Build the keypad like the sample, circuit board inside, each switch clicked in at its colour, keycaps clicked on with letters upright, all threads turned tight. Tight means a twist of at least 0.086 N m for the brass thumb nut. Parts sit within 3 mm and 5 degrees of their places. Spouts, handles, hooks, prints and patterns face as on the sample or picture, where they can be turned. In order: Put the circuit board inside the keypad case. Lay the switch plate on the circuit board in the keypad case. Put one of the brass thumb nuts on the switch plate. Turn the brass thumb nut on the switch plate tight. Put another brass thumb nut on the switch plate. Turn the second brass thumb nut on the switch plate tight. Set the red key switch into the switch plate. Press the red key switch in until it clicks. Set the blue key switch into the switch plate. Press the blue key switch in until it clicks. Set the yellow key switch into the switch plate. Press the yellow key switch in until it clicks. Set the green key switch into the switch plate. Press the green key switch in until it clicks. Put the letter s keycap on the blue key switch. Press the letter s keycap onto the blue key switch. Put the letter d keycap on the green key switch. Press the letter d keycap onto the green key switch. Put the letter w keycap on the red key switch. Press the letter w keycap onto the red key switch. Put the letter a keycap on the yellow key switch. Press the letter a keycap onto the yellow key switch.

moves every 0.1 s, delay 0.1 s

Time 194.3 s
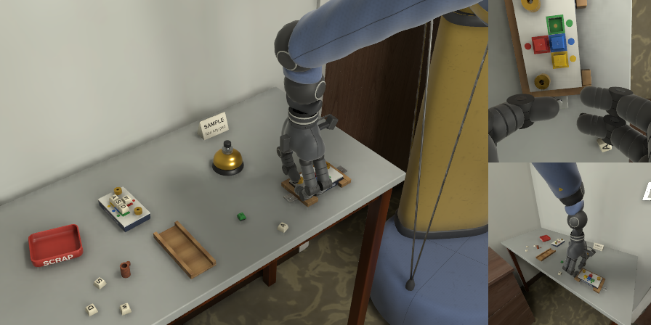C539 R527714495504600502550500413018t500478660i515519661m485519660e586558435

R452499480501492496500e468503509
R454499481501492496500e468506510
R461499483501493496500
R469499487501494497500
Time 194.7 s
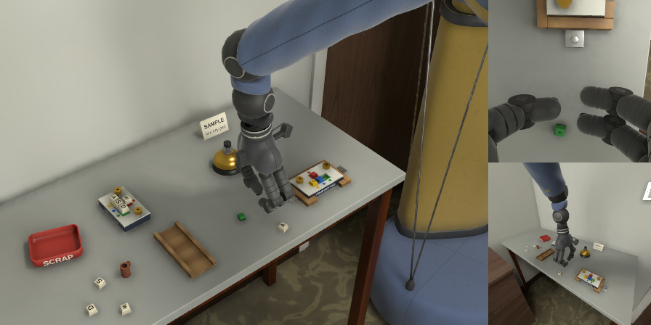C539 R507714487510599505560498420017t500480659i515519661m485519660e573558439

R480502492500496499500
R488505495499498500500
R495504498
hold
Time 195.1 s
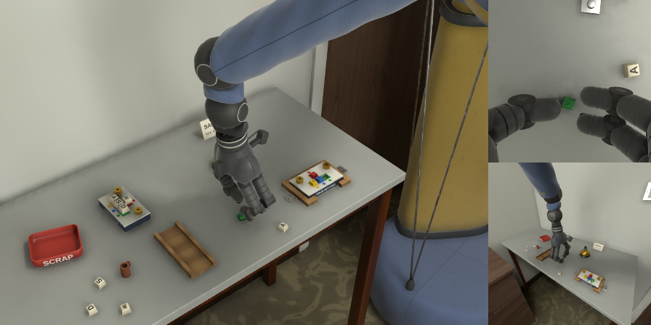C539 R499716483512599507564497423017t500480659i515519661m485519660e566561441

hold
hold
R501500501
R501502501
